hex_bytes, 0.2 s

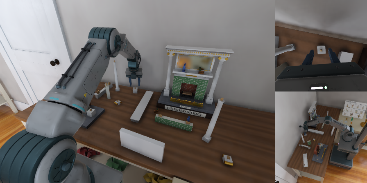R -27 451 851, 3 98 20, 100 -1 -9, 50. Base. Camera 525, -1 52 85, 100 2 0

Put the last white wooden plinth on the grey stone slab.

7D880B8B280A8058128B6800800800
